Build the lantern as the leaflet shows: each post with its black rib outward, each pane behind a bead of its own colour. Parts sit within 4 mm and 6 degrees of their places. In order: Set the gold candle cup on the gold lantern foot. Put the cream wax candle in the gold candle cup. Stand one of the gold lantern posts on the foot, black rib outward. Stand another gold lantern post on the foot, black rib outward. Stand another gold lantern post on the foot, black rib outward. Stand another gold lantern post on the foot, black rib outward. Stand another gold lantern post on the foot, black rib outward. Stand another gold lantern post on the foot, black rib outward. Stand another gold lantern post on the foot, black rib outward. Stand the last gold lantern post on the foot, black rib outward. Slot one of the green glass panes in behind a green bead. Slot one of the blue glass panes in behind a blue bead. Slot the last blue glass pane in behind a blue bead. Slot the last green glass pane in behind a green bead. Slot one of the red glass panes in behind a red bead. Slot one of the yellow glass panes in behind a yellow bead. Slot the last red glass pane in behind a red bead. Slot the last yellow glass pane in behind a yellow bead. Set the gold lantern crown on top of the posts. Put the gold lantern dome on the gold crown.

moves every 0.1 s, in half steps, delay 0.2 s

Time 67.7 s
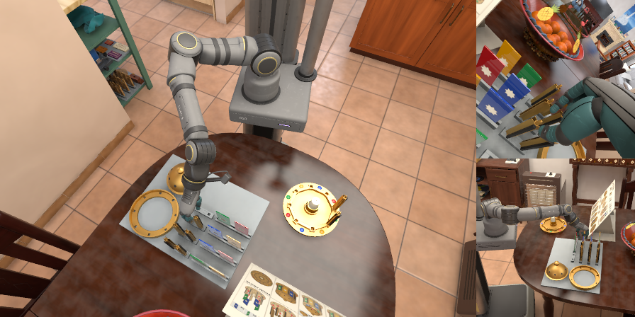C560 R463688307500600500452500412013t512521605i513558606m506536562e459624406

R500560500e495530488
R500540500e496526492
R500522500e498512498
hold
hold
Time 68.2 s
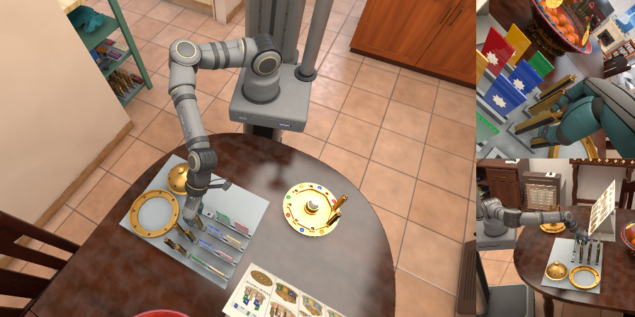C560 R463698307500600500452500412013t512521605i513558606m506536562e458629404

hold
hold
Rt500506500i500494500
hold
Ri500494500
Rt501505500i501493500
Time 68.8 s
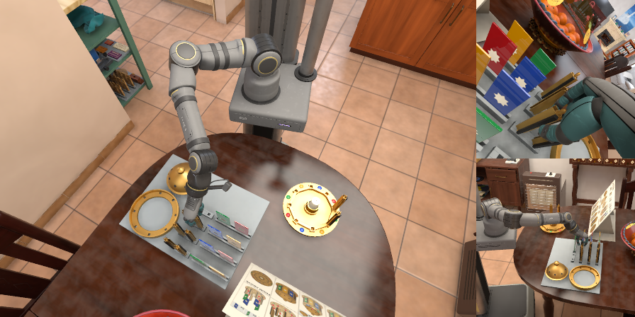C560 R463699307500600500452500412008t512525605i513554606m506536562e458629404

Rt500505500i501494500
Rt500501500
Rt501505498i501494498
Rt501508497i501492497m500500497
R500492500i501493497
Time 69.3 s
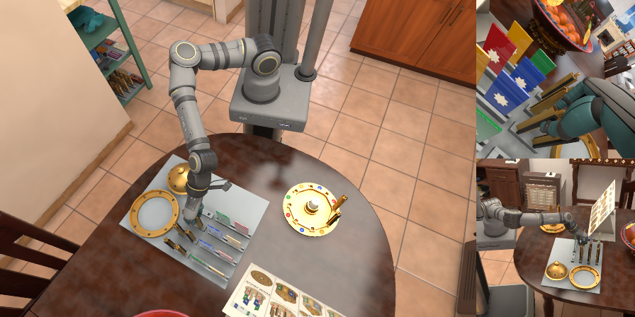C560 R463699307500600500452500412003t513526605i513549606m506536562e458629404

R500478500t500510497i501492497
R500458500t500509498m500500497
R500438500
R500414500500502500500e507464512
R500390498m500500497e509458516
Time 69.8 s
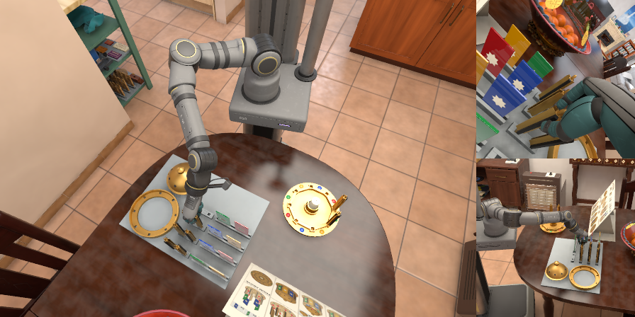C560 R463695307500600500452500412002t512528605i513549606m506537558e458626405

R508372502e513452515
R522362505e517444515
R549370511500502500500e523440513
R579388520502506500500e526440507
R608416526502510500500e532442500
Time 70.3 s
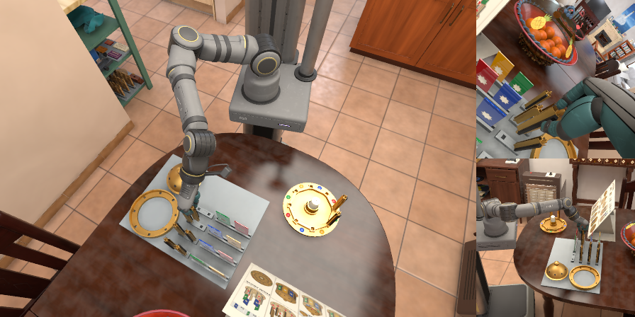C560 R466671307500600500451500413002t512528605i513549606m506537555e461617408

R628444531502514500500e536446492
R638470534500516500500e539450482
R644490536500516500500e541456474
R644500538500516500500e544462463
R644508538500516500500e550466455
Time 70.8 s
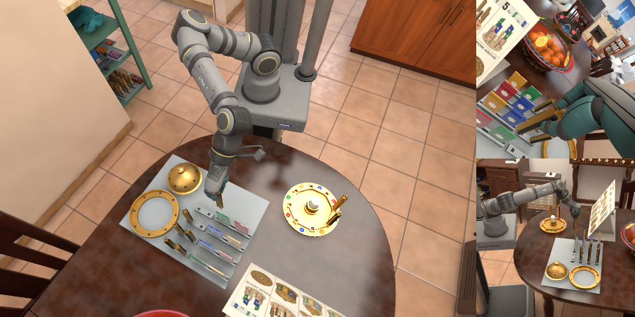C560 R489660313500600500444500417002t512528605i513549606m506537555e468606407

R644510538502516500500e555470447
R644512536500516500500e563474440
R646512536502516500500e570478436
R644512536500516500500t502509498m500501499e578482433
R644512538500516500500e584488431
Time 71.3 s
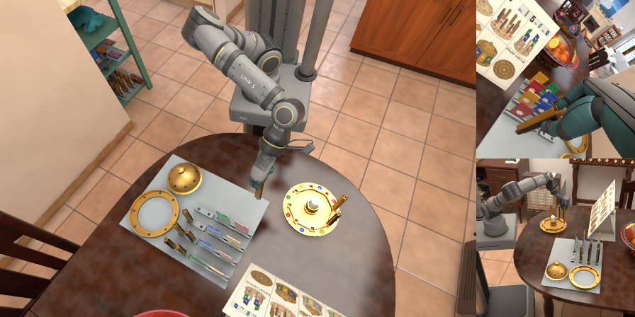C560 R514662319499600500436499423002t512528605i513549606m506537555e476601399

R644512538500516500500e590492431
R644514536500516500500e598500430
R644516536500516500500e606508432
R642524536500516500500e610518434
R640534536500514498500e613530437
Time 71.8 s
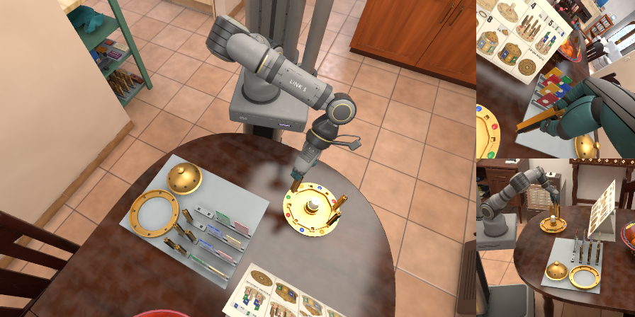C560 R545665327499600500427499432003t513528605i513549606m506538554e496599383

R632552535500512498500e611542442
R620574531500508498500e607552448
R598592526500506500500e594558455
R571606520e576560462
R543602514e552556469
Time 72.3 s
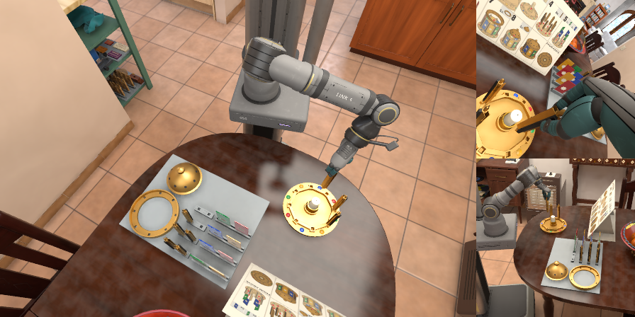C560 R571676333499600500422499438003t513528605i513549606m506538554e517607372

R522588507
R508564504
hold
R498516500
hold
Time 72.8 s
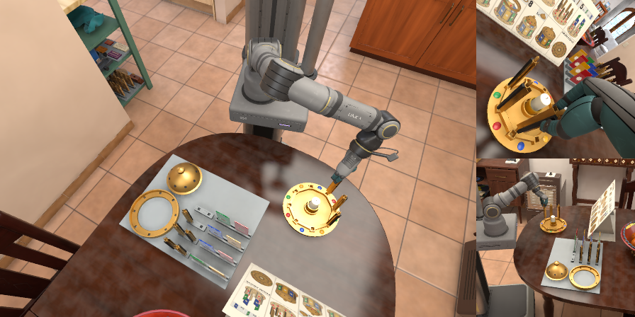C560 R576692335499600500421499438003t513528605i513549606m506538554e524615367

hold
hold
hold
hold
hold
R496498500
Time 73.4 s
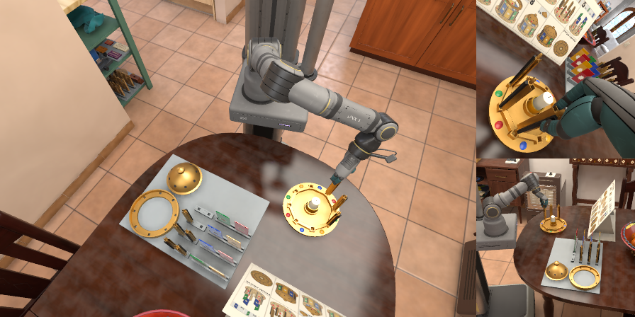C560 R576692335499600500421499438003t513528605i513549606m506538554e524616367

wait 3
R498500502500498498500
R498502504500496498500
R498504504500494496500
R498504504500494496500
hold
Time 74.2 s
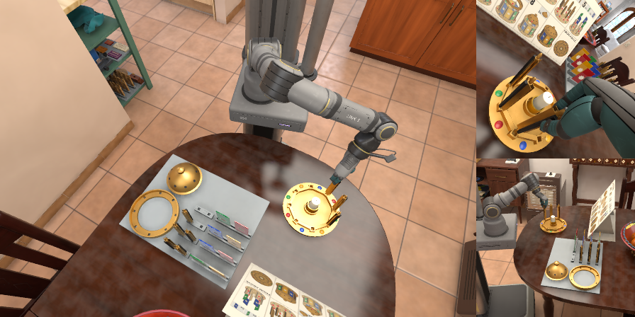C560 R576693335500600500422500437003t513528605i513549606m506538554e524615367

R498500502502496498500
hold
hold
R498498500500500500500
hold
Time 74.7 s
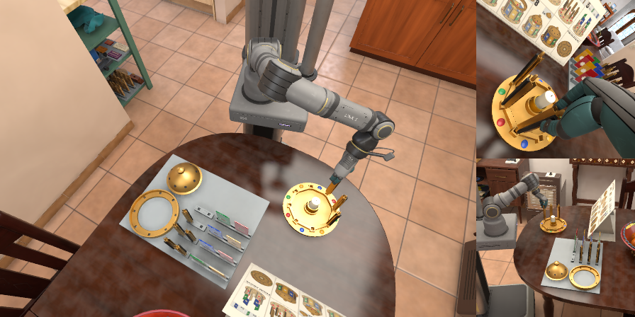C560 R576693335501600501424501435003t513528605i513549606m506538554e523615367

R498500500
R496504500
R496508498
R496514498
R498516498
R498518500500498500500
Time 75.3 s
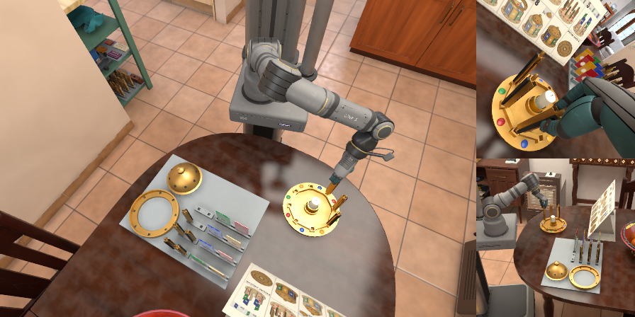C560 R576694335501600500424501435003t513528605i513549606m506538554e523615367

R496518500500494500500
hold
hold
hold
hold
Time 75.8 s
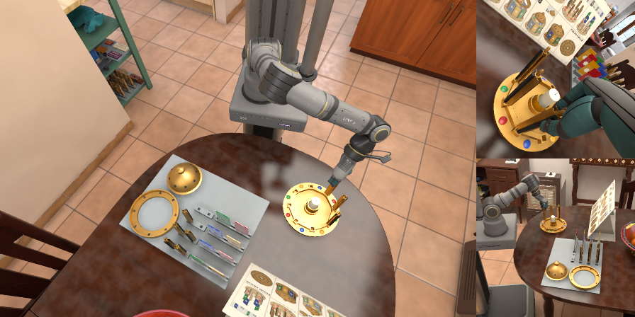C560 R576697335501600501425501433003t513528605i513549606m506538554e523617367

Rt500507498i501494499
Rt500502499i500498499
Rt500499500i500500499
Rt500498500i500501499
Rt500498500i500502500
Rt501498500i500502500
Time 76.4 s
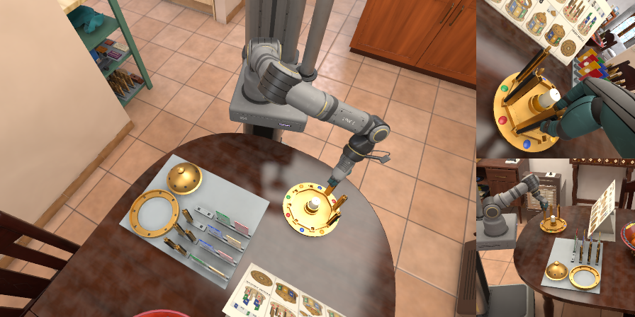C560 R576698335501600501426501433005t513526605i513550605m506538554e523617367

Rt500495500i499505500m500500501
R498500500t500495500i499507500m500498503
Ri500505500m500499503
Rt500499499m500498504
Rm499500505
Rm499500505
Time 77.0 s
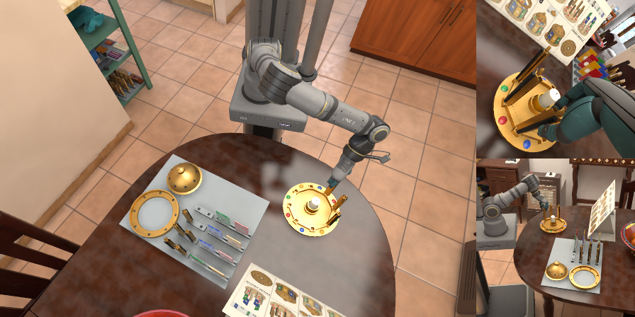C560 R576698335501600501426501433013t513521605i513557605m506536557e523617367

R498494500m500501503
R498476500
R498452500m500501501e488482509
R498420500e483468515
R494398500e477458521
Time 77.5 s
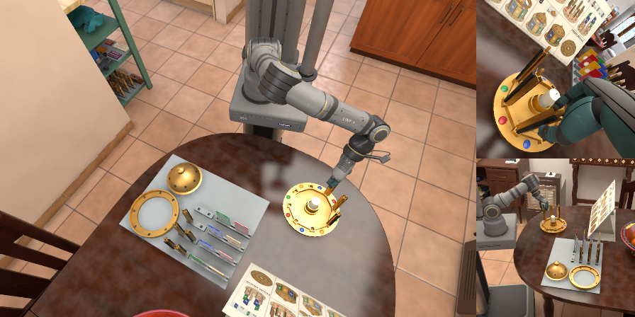C560 R576696335501600501426501433013t513521604i513558605m506536562e523615367

R472388496e460444530
R441398489500496500500e438442538
R405430483500494500500e412448541
R378464477500490500500e396458546
R360492474500490502500e391470548
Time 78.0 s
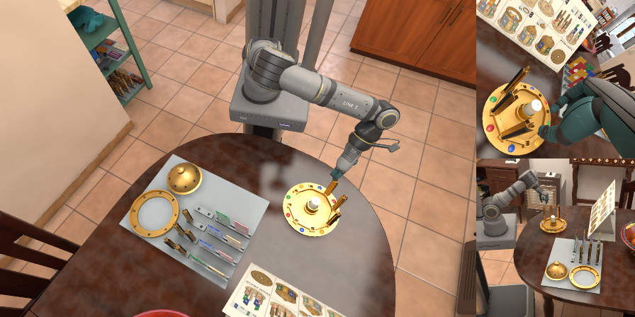C560 R571678334501600500426501433014t513521604i513558605m505537562e513606373

R354506472500488502500e389476554
R352510472500488502500e393482560
R352512472500486500500e398488566
R350512473500486500500e404494572
R350512473500488500500e412498575
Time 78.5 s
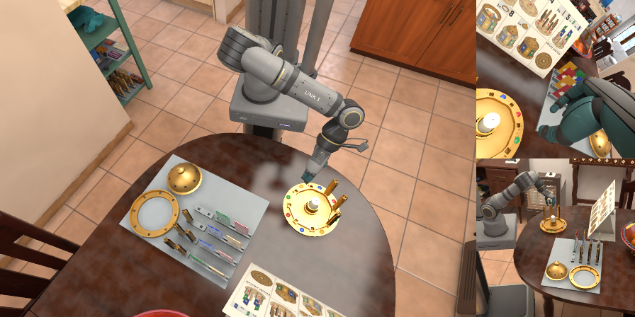C560 R548676330501600500431501428014t513521604i513558605m505537562e496602381

R350512473500488502500e420504575
R352510472498488502500e426508572
R352510472498486502500e434514570
R352512472498486500500e440516568
R352512472500486500500e446520563
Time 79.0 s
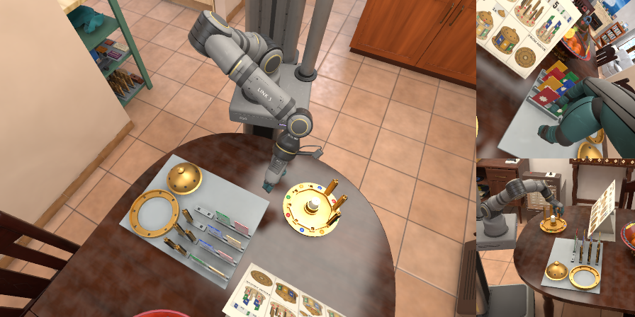C560 R517679324501600500438501422014t513521604i513558605m505537562e476602397

R352512472500488500500e451524557
R350512473500488500500e457528551
R350512473498488500500e460532544
R352512472498488502500e464536536
R354512472498488502500e466540528
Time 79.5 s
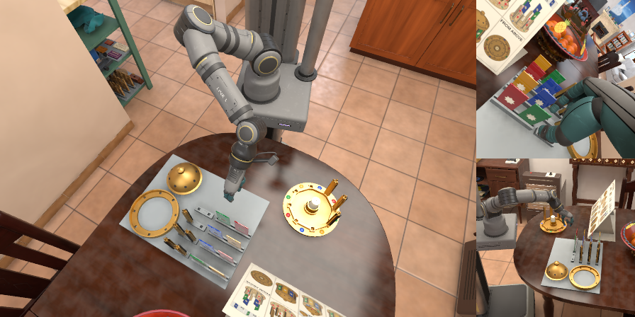C560 R488681318501600501445501416014t513521604i513558605m505537562e467606408

R360512474e471542518
R372512475498494500500
R397516482
R427520486
R457518492
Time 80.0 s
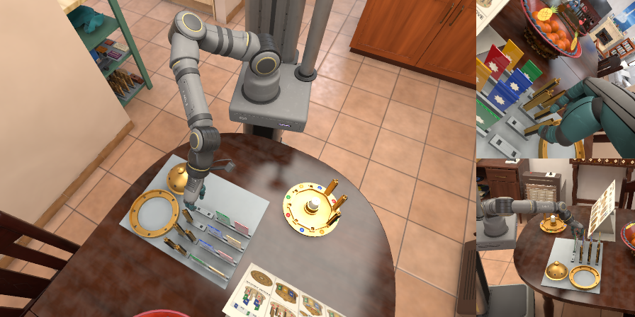C560 R461683313501600500451500413014t513521604i513558605m505537562e461614412

hold
hold
hold
hold
hold
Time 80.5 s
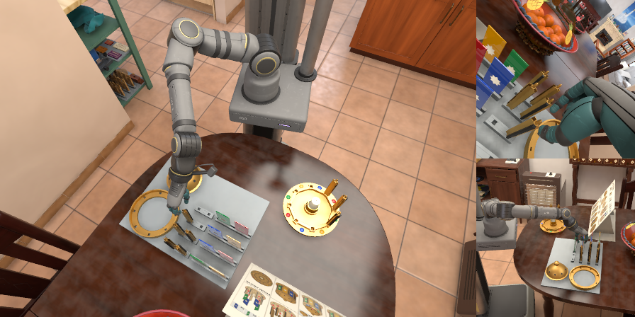C560 R454686312500600499451500413014t513521604i513558605m505537562e460616411

hold
hold
R502500498
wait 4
R500510500502498500500
R498524502
R498546502
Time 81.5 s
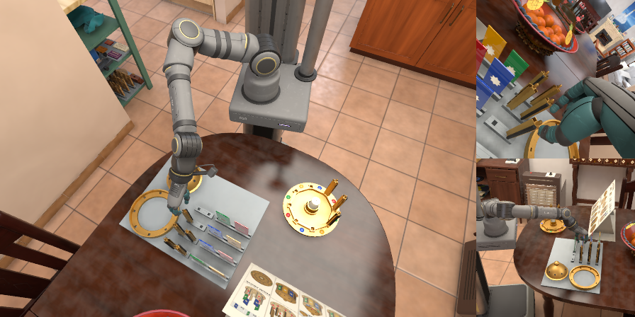C560 R454686312500600499451500413014t513521604i513558605m505537562e460616411

R498560500e491528488
R500564500e489532487
R500558500500500502500
R500540500
hold
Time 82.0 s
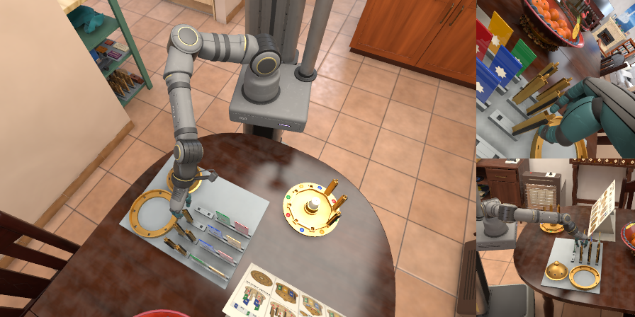C560 R454696312500600500452501412014t513521604i513558605m505537562e459621409

hold
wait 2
Rt500502500i500497500
Rt500504500i500495500
Ri500495500
Rt500504500i500495500
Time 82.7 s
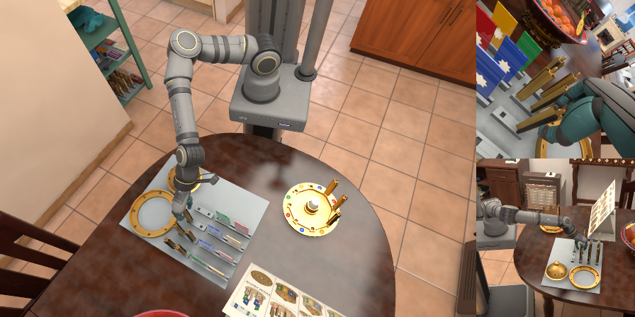C560 R454699312500600500452500412012t513522604i513556605m505537562e459622408

Rt500503500i500495500
Rt500503500i501495500
Rt500503500i501494500
Rt500501500i500497499
Rt500505498i500494497m500500498
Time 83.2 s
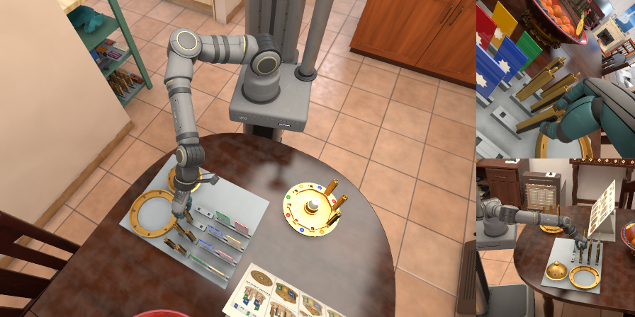C560 R454699312500600500452500412005t513526604i513550606m505537562e459622408

Rm500500497
R500498500t500508498i501493498
R500486500m500500497
R500470500
R500448500t501507498m500500497
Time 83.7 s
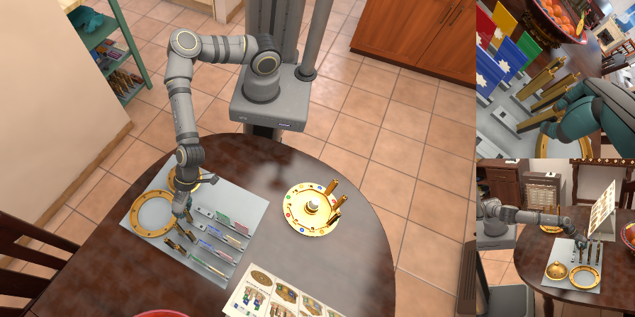C560 R454699312500600500452500412003t513527604i513548605m505537560e459622408

R500430500
R502404500m500500497e511462521
R510384501e513458525
R529374508500498500500
R555380517500496500500
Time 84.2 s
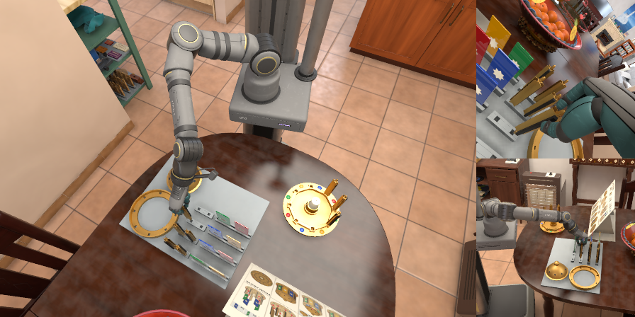C560 R454687312499600500452500412003t513527604i513548606m505537556e460616411

R586402525502492500500
R612428532502490500500e528448528
R628458537502486500500
R639482540500484500500
R641500540500484498500
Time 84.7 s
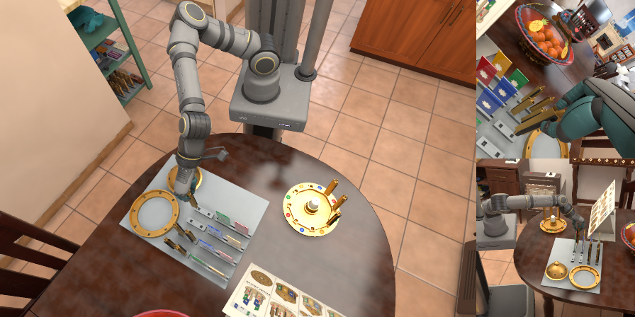C560 R467667316499600500455500411003t513527604i513548606m505537555e466605417

R643512542500484498500e524472503
R643518542502484498500e522476493
R643520542502482500500e523480485
R641518542502482500500e527478476
R641518540500482500500e530478468
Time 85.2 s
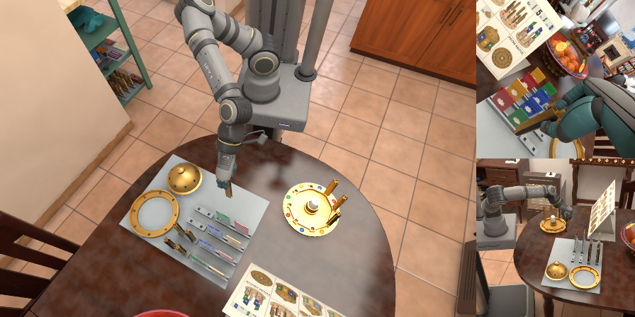C560 R495668324499600500465500406003t513527604i513548606m505537555e471599417

R641518540500484498500
R641520542500484498500
R641520542500484498500
R641520542502482500500
R641518540502482500500e562482436
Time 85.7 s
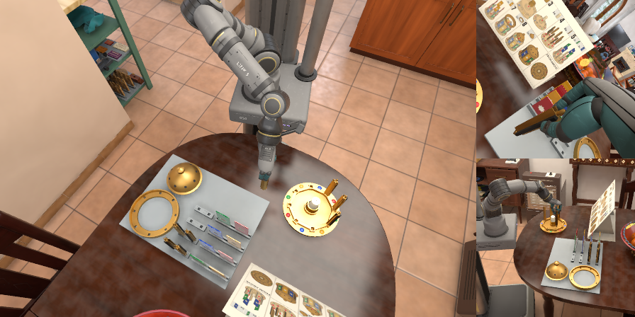C560 R522671331499600500475500403003t513527604i513548606m505537555e478594410

R641520540500484500500e570484434
R637528540500486498500e580488429
R630542539500488498500e588494425
R608562532e586506421
R581578523500494500500e576522422
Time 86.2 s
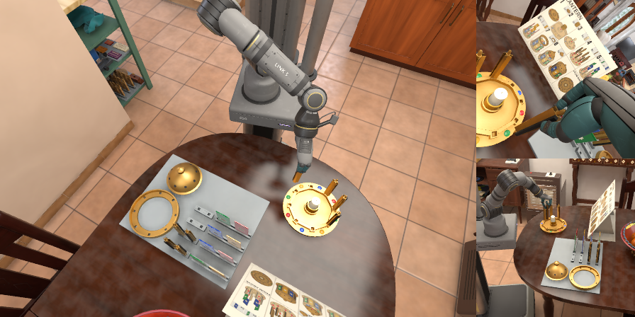C560 R549676339499600500486500401003t513527604i513548606m505537555e492591397

R549580515
R525570509
R508546504
hold
R500510500
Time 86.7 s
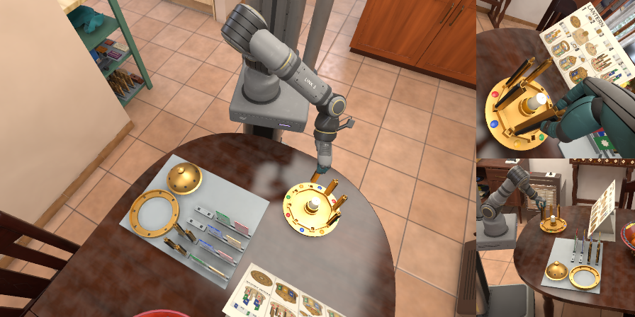C560 R562690343499600500489500401003t513527604i513548606m505537555e503595384

hold
hold
hold
hold
hold
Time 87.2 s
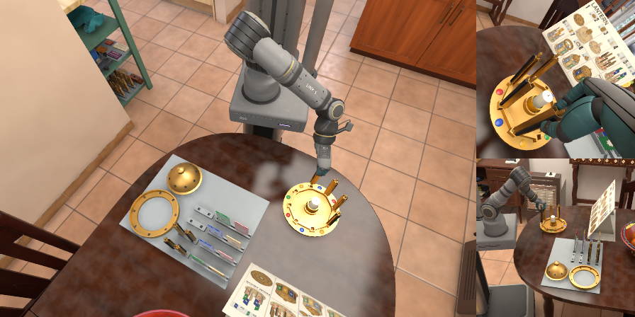C560 R563692343499600500489500401003t513527604i513548606m505537555e503596383

R496498500
hold
hold
hold
hold
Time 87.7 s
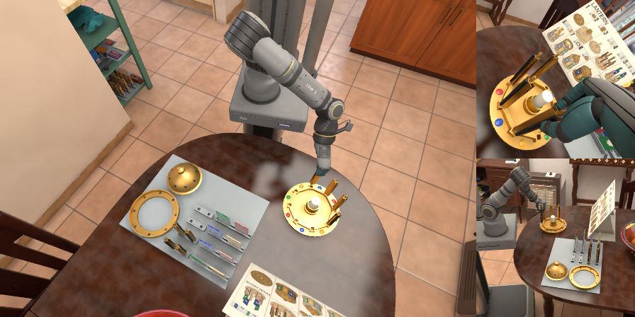C560 R563692343499600500489500401003t513527604i513548606m505537555e503596384

R500500496
R500504492
R501506488
R501508488
hold
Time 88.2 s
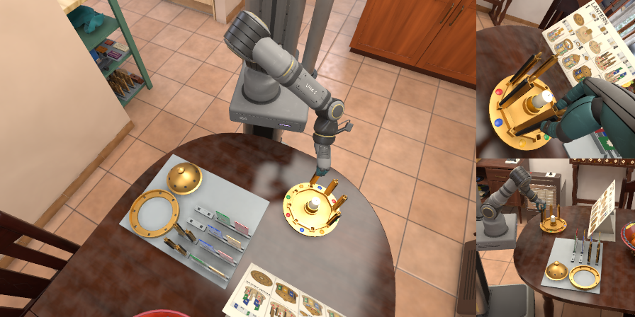C560 R563692342499600500489500401003t513527604i513548606m505537555e503596383

hold
hold
hold
R498504500
R498510500
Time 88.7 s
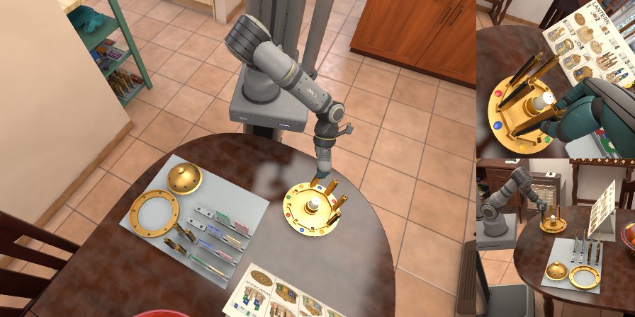C560 R563693341499600500489500401003t513527604i513548606m505537555e504597382

R498514500
R498516500
R496518502
R496518504500498498500
R496514506
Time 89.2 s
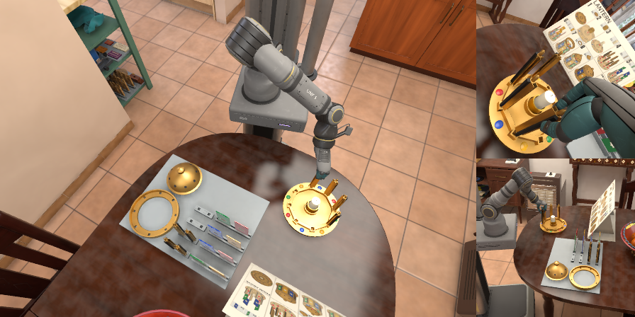C560 R563695341499600500489500401003t513527604i513548606m505537555e504599381

hold
R498502502500498500500
hold
R498498500
hold
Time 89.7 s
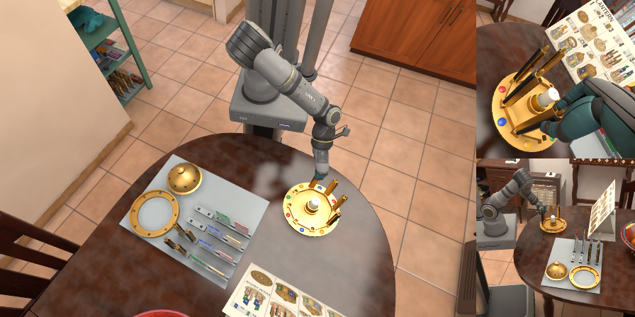C560 R563698342500600500490500400003t513527604i513548606m505537555e504599380

Rt501505499i501494498m500500499
Rt500502500i500498500m500500499
Rt500499500i500501500m500500501
Rt500499500i500501500m500500501
Rt500498500i500502500
Rt500498500i500503500
Rt500495500i499507500m500500501
Ri499507500m500499503
